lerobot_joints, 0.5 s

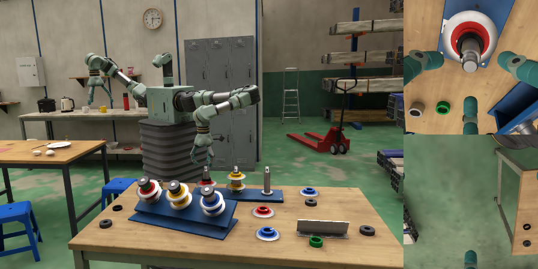R joints -29 133 56 111 -85 111 107, 372 -256 463, 0 0 -100, 0 100 0, 142, tips 0 -82 147, 71 41 147, -71 41 147. L joints 70 112 -85 136 -121 90 81, 197 479 175, 0 0 -100, 14 99 0, 66, tips 0 41 146, 35 -20 146, -35 -21 146. Torso joints 440. Base. Camera 1230 1572 647, -67 -71 -21, -72 69 -5
{"right_j1.pos": -28.6, "right_j2.pos": 133.5, "right_j3.pos": 56.1, "right_j4.pos": 111.4, "right_j5.pos": -85.1, "right_j6.pos": 111.3, "right_j7.pos": 106.8, "right_grip.pos": 100, "right_thumb_x.pos": 0.0, "right_thumb_y.pos": -81.8, "right_thumb_z.pos": 146.7, "right_index_x.pos": 70.7, "right_index_y.pos": 40.8, "right_index_z.pos": 146.7, "right_middle_x.pos": -70.7, "right_middle_y.pos": 40.8, "right_middle_z.pos": 146.7, "left_j1.pos": 69.8, "left_j2.pos": 111.7, "left_j3.pos": -84.5, "left_j4.pos": 136.3, "left_j5.pos": -121.3, "left_j6.pos": 89.8, "left_j7.pos": 80.9, "left_grip.pos": 46, "left_thumb_x.pos": 0.0, "left_thumb_y.pos": 40.7, "left_thumb_z.pos": 146.1, "left_index_x.pos": 35.1, "left_index_y.pos": -20.4, "left_index_z.pos": 146.1, "left_middle_x.pos": -35.4, "left_middle_y.pos": -20.7, "left_middle_z.pos": 146.3, "t1.pos": 440.1, "forward.pos": 0.0, "left.pos": 0.0, "turn_left.pos": 0.0}

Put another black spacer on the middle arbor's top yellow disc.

{"right_j1.pos": -28.6, "right_j2.pos": 133.5, "right_j3.pos": 56.1, "right_j4.pos": 111.3, "right_j5.pos": -85.1, "right_j6.pos": 111.3, "right_j7.pos": 106.7, "right_grip.pos": 100, "right_thumb_x.pos": 0.0, "right_thumb_y.pos": -81.8, "right_thumb_z.pos": 146.7, "right_index_x.pos": 70.7, "right_index_y.pos": 40.8, "right_index_z.pos": 146.8, "right_middle_x.pos": -70.7, "right_middle_y.pos": 40.8, "right_middle_z.pos": 146.8, "left_j1.pos": 68.9, "left_j2.pos": 90.8, "left_j3.pos": -77.2, "left_j4.pos": 135.4, "left_j5.pos": -127.2, "left_j6.pos": 101.3, "left_j7.pos": 100.8, "left_grip.pos": 46, "left_thumb_x.pos": 0.0, "left_thumb_y.pos": 40.3, "left_thumb_z.pos": 146.1, "left_index_x.pos": 36.0, "left_index_y.pos": -20.7, "left_index_z.pos": 146.1, "left_middle_x.pos": -35.5, "left_middle_y.pos": -20.7, "left_middle_z.pos": 146.2, "t1.pos": 440.0, "forward.pos": -0.1, "left.pos": 0.1, "turn_left.pos": 0.0}
